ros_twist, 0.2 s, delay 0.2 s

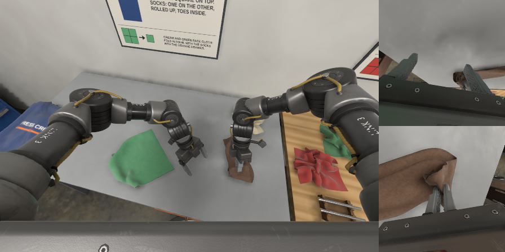R 390 -223 863, -44 -6 -89, -88 -13 45, 8. L 400 -36 878, -33 -38 -86, 74 -67 1, 100. Base. Head 0 54. Camera 123 0 1561, 58 0 -81, 0 -100 0

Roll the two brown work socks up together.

right_twist: {linear: {x: 0.029, y: 0.004, z: -0.004}, angular: {x: -0.03, y: 0.22, z: -0.02}}
right_gripper: {position: 0.005}
left_twist: {linear: {x: 0.000, y: 0.000, z: 0.000}, angular: {x: 0.00, y: 0.00, z: 0.00}}
left_gripper: {position: 0.100}
cmd_vel: {linear: {x: 0.000, y: 0.000}, angular: {z: 0.00}}
head: {pan: 0.00, tilt: 0.00}
